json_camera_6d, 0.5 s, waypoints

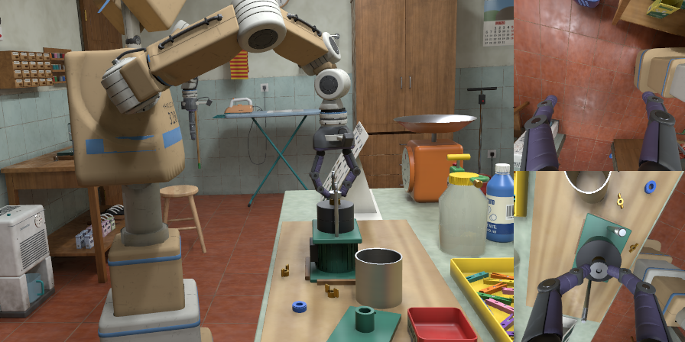R 172 45 1145, 4 98 19, -98 8 -19, 21, tips 0 -20 145, 0 18 146. L -258 -147 2071, 5 98 19, 15 18 -97, 126, tips 0 75 146, 0 -74 147. Base. Camera 470, -5 -98 -19
{"right": {"position": [0.172, 0.045, 1.145], "rotation": [0.200, 0.175, -0.964, -0.979, 0.079, -0.188], "gripper": 0.021, "thumb": [0.000, -0.020, 0.145], "index": [0.000, 0.018, 0.146]}, "left": {"position": [-0.258, -0.147, 2.071], "rotation": [0.987, -0.075, 0.142, 0.154, 0.181, -0.971], "gripper": 0.126, "thumb": [0.000, 0.075, 0.146], "index": [0.000, -0.074, 0.147]}, "base": [0.000, 0.000, 0.000]}

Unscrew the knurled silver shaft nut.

{"right": {"position": [0.172, 0.044, 1.146], "rotation": [0.798, 0.077, -0.598, -0.601, 0.178, -0.779], "gripper": 0.026, "thumb": [0.000, -0.023, 0.145], "index": [0.000, 0.021, 0.146]}, "left": {"position": [-0.258, -0.147, 2.072], "rotation": [0.987, -0.075, 0.142, 0.154, 0.180, -0.972], "gripper": 0.126, "thumb": [0.000, 0.075, 0.146], "index": [0.000, -0.074, 0.147]}, "base": [0.000, 0.000, 0.000]}
